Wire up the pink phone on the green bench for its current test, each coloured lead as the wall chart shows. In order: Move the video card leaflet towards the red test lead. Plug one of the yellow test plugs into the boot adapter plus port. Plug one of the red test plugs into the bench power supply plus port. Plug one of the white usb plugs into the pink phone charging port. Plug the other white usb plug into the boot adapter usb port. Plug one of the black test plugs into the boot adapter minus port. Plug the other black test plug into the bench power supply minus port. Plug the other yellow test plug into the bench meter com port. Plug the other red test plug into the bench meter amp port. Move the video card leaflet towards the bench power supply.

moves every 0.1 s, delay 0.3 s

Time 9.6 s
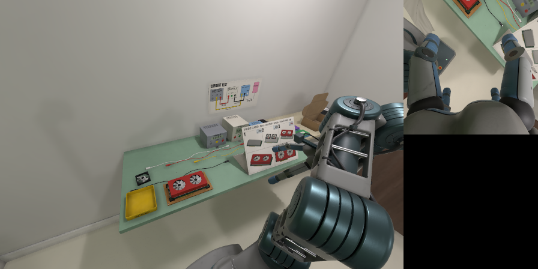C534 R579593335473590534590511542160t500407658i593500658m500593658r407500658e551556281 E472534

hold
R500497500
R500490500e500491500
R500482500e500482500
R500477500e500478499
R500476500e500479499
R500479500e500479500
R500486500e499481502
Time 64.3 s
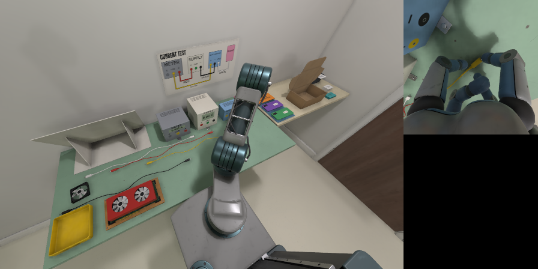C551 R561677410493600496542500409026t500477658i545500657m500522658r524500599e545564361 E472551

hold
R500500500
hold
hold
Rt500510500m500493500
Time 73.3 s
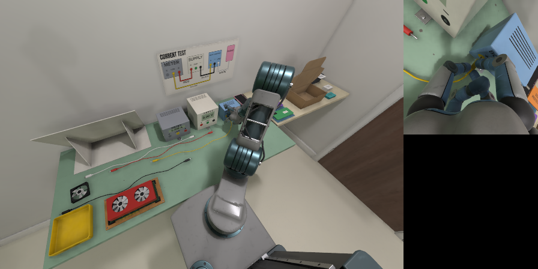C551 R551672422477584548590500543002t500488659i526500656m500509656r524500599e555559351 E472551

hold
R499500504
R498500505t500505496m500497498
R498500505503500501500t500508495m500495498
R499501503505500503500t500510494m500493497
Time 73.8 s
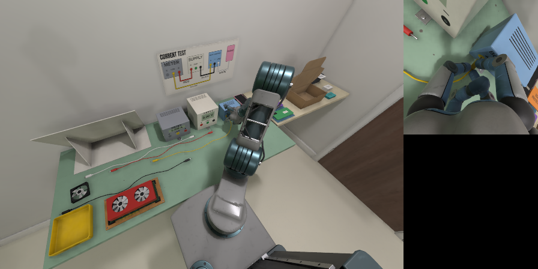C551 R551672422477584548590500543000t500488659i526500656m500507656r524500599e555559352 E472551

R499500502507500504500t500512493m500490495
R499500502508500504500t500514493m500487493
R498500503508500503500t500515493m500486492
R498500504506500502500
R497500506
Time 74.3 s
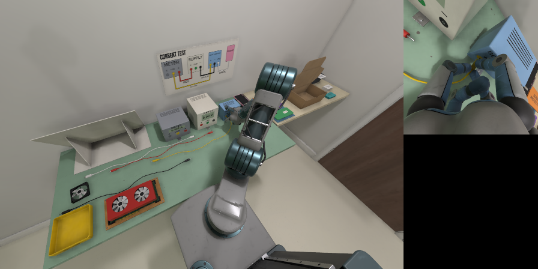C551 R550672423474580554590500543001t500489657i526500656m500509657r524500599e558560352 E472551

R496499508t500501500m500492496
R495499510m500487493
R494499510m500485491
R495500508t500504498
Rt500506496m500485491
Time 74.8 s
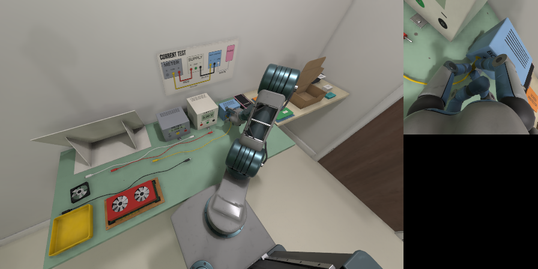C551 R550672424472576559590500543001t500489658i526500656m500510657r524500599e561561353 E472551

Rt500509495
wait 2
R497499504
R498499501
R499499499501500501500
R500499497
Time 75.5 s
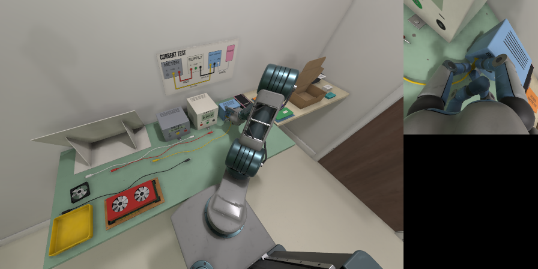C551 R550672425472576559590500543001t500488658i526500656m500508656r524500599e560561354 E472551

R500500497
R501500497t500503499m500496498
Rt500505499m500493497
Rt500508498m500490495
Rt500497499i507500501m500507500
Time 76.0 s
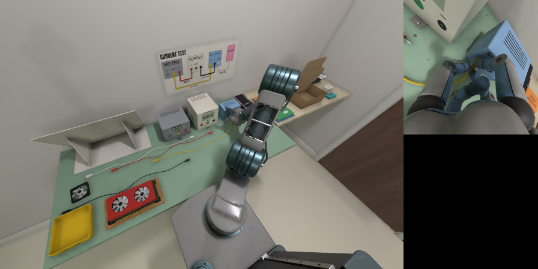C551 R550672424472575560590500543001t500488658i526500656m500509656r524500599e561561352 E472551

Rt500491499
R501500499t500491499i505500501m500507500
Rt500491498m500507499
Rt500494499m500507500
Rt500498500
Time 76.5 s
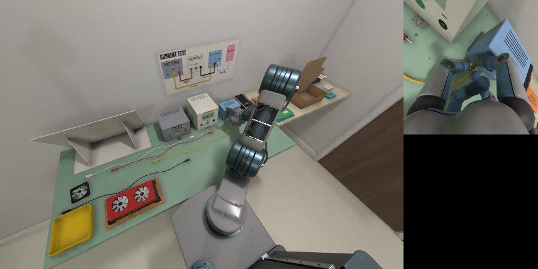C551 R550672424472575559590500543012t500483658i532500657m500515657r524500599e562561352 E472551

Rm500503501
R499500500m500501501
hold
Rt500501500
hold
hold
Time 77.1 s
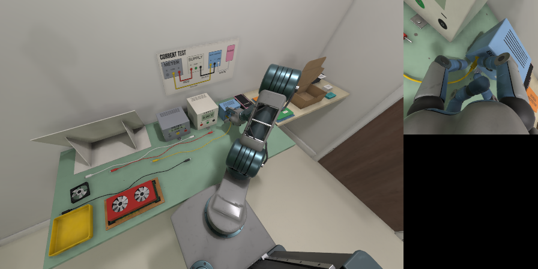C551 R550672424472575559590500543026t500477657i532500657m500522657r524500599e562561352 E472551

R502491495
R505481490
R509474482
R509472475
R501479466
R491488461501500501500e499487463
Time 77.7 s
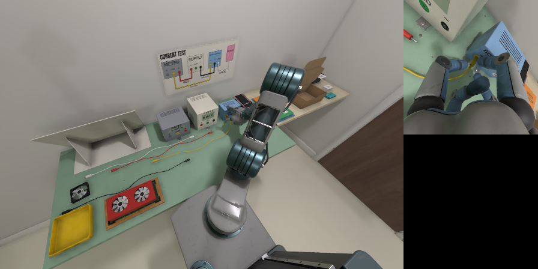C551 R552667421472575560590500543025t500478657i532500657m500522658r524500599e561559349 E472551

R488496473e508493471
R490499485e513498479
R488500492500499501500e509500486
R487500493e503500490
R488500494e500500493
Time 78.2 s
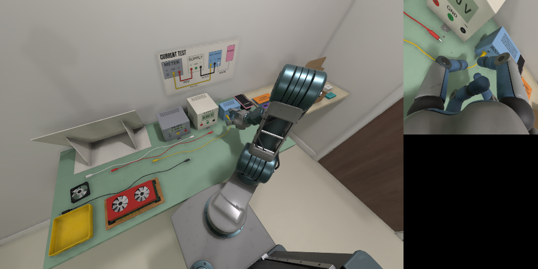C551 R550659406472574561591500542025t500478657i532500657m500522658r524500599e560551331 E472551

R490501494501500500500e500500494
R490501493e500500494
R489500493e500500493
R488500494e498500493
R477502492501500501500e495501494
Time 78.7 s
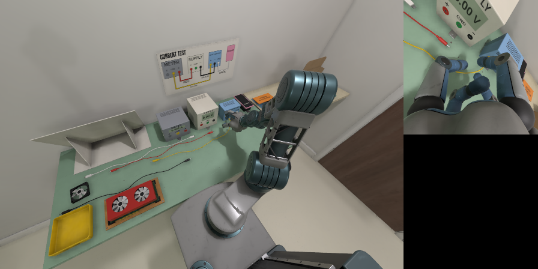C551 R544659402471574561590500543025t500478657i532500657m500522658r524500599e562551325 E472551

R462504489502500502500e489502495
R458508495502500501500e482505505
R461512505e478508516
R468515513501499500500e480511521
R474515516e482514522
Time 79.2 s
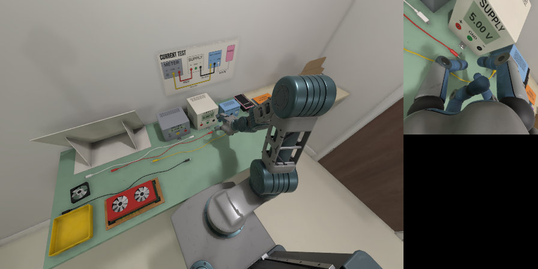C551 R531661398470572563591500543025t500478657i532500657m500522658r524500599e559551322 E472551

R479514516501500501500e485516520
R481513516
R488508510
hold
hold
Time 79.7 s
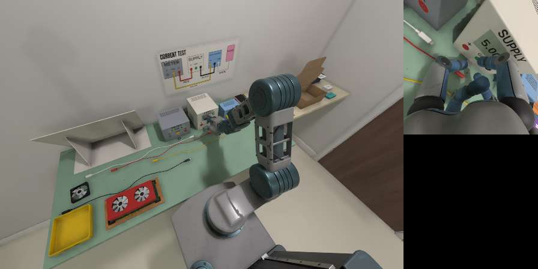C551 R516668405469571564590500543025t500478657i532500657m500522658r524500599e549557332 E472551

hold
Ri494500500
Ri493500501
Ri493500501
Ri493500501
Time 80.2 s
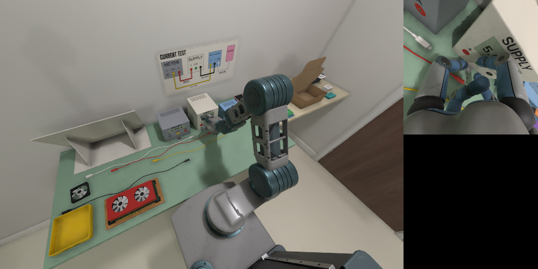C551 R514670407469571564590500543025t500478657i532500657m500522658r524500599e547559335 E472551

Ri493500500
Ri492500499
Ri490500498
Ri490500497
Ri490500497
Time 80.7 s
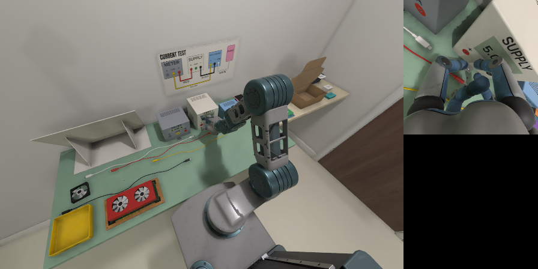C551 R514670407469571564590500543025t500478657i521500658m500522658r524500599e547559335 E472551

Ri490500496
hold
hold
R500507500
R500514500i499500500
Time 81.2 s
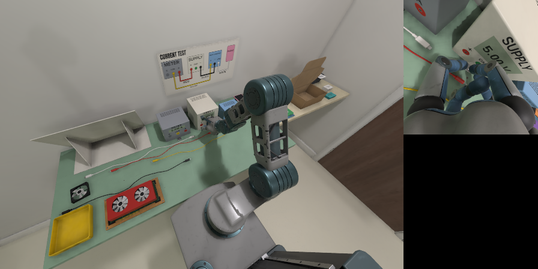C551 R514670407469571564590500543025t500478657i506500654m500522658r524500599e547559335 E472551

R500517500
R500517500
R500517500
R500516499500500499500
R502510495497500498500
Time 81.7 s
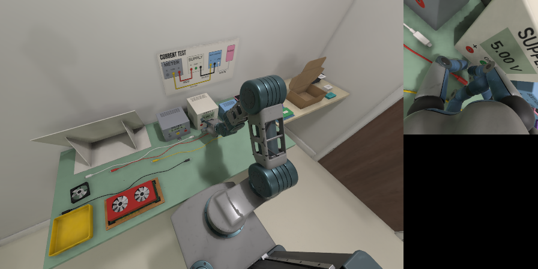C551 R514675407469571564590500543025t500478657i504500653m500522658r524500599e545562339 E472551

R504503490493500496500
R507500485488500495500
R508500484486500494500t500499501
R507498486487500494500
R504494491490500495500
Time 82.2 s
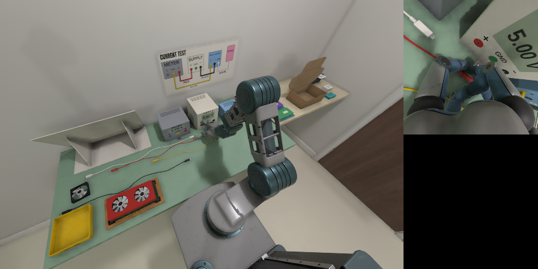C551 R515680404472576559590500543025t500478657i504500653m500522657r524500599e543564342 E472551

R501485500495500497500t500499501
R498477505498500499500
R497474505t500501499
R499476503t500501499
R500485501
